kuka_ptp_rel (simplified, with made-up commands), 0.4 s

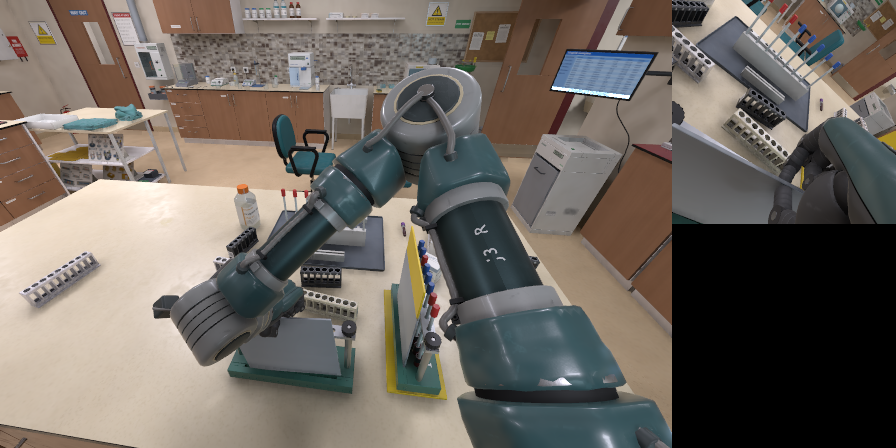R joints 120 23 -126 127 74 -93 139, 451 -100 211, 3 -15 -99, 75 -65 12, 0, tips 17 37 106, 19 51 109, 6 45 63, -10 43 56, -22 42 51. Torso joints 899. Base. Head -29 35. Camera 131 -45 657, 71 -39 -58, -48 -88 0

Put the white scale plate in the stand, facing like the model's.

PTP_REL {A1 -0.50, A2 -1.14, A3 -0.01, A4 -0.75, A5 0.01, A6 -0.41, A7 0.28}
